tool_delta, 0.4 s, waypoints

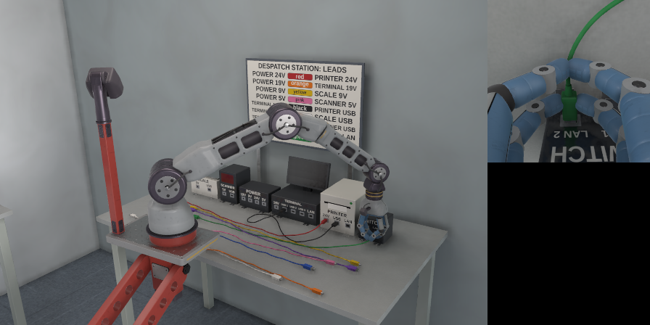R 433 813 1568, 0 100 -1, -79 0 62, 0, tips 19 -4 144, 18 6 144, -18 12 146, -18 -12 146. Base. Camera 1661, -1 31 95, 100 4 0

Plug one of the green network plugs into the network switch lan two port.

R491500500500499500500t500515491i500476485m500469483r500532482
